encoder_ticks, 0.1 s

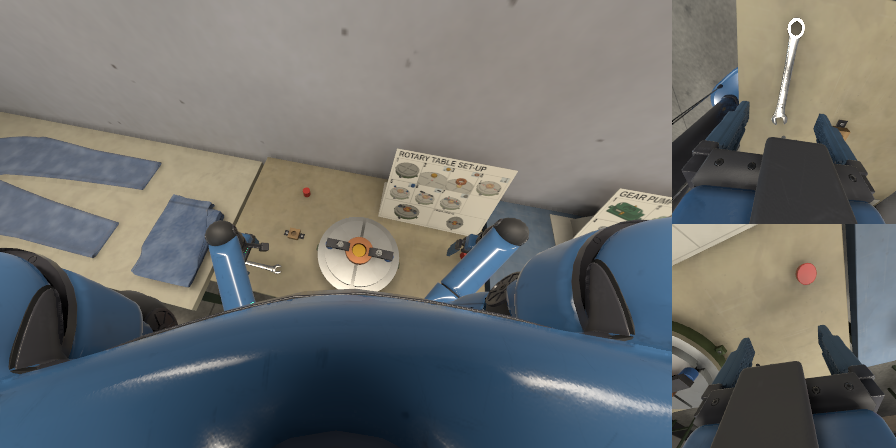R joints 49 -4 113 0 -110 -24, 296 -461 135, 0 0 -100, -42 -91 0, 93. L joints 16 -14 119 0 -105 57, 335 291 113, 0 0 -100, 96 -28 0, 94. Torso joints 836. Base. Camera 91 -3 890, 42 -2 -91, -5 -100 0
2603,2007,3339,2049,801,1779,93,2236,1888,3403,2048,856,2700,94,836,0,0,2048

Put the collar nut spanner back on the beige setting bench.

done
